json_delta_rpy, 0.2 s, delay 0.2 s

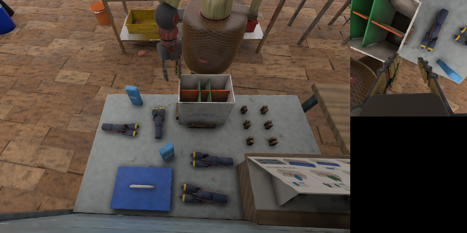R 442 -110 242, 0 1 -100, 71 -70 -1, 46. Base. Camera 951 100 821, -44 -18 -88, -32 95 -4

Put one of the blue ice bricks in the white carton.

{"arm": {"position": {"x": 12.6, "y": -52.3, "z": -10.2}, "rotation": {"roll": 0.1, "pitch": 0.0, "yaw": 11.1}}}
